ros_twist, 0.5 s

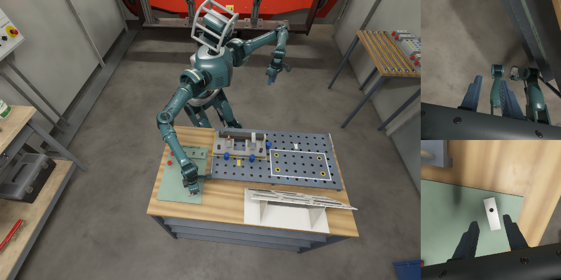R 435 -627 888, 0 0 -100, 86 -52 0, 41. L 349 214 1029, 0 0 -100, -14 -99 0, 30. Base. Camera 792 -849 1915, -40 41 -82, 74 67 -3

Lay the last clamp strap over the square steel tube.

right_twist: {linear: {x: -0.003, y: -0.012, z: -0.018}, angular: {x: 0.00, y: 0.00, z: 0.04}}
right_gripper: {position: 0.041}
left_twist: {linear: {x: 0.000, y: 0.000, z: 0.000}, angular: {x: 0.00, y: 0.00, z: 0.00}}
left_gripper: {position: 0.030}
cmd_vel: {linear: {x: 0.000, y: 0.000}, angular: {z: 0.000}}
